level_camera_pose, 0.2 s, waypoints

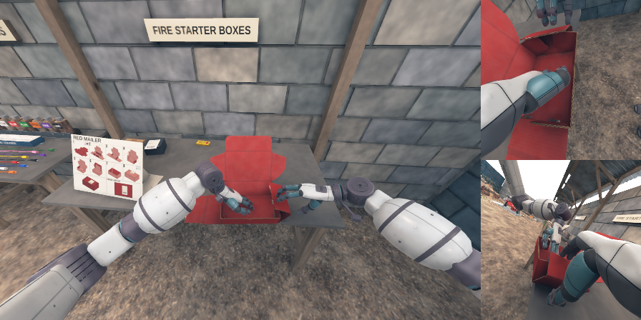R 217 577 422, -53 84 13, -81 -54 21, 97, tips 21 0 153, 30 116 155, 6 120 154. L -55 646 407, -20 94 -26, -82 -31 -49, 53, tips 77 -112 85, 38 -177 119, 6 -194 121. Base. Camera 1455, 0 62 79, 100 0 0
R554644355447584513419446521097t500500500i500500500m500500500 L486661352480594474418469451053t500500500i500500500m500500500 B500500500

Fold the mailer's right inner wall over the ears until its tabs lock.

R554646356444582513420443520065t500517500i500482500m500482500 L485664351473590467422459453038t499500500i500501501m496512514
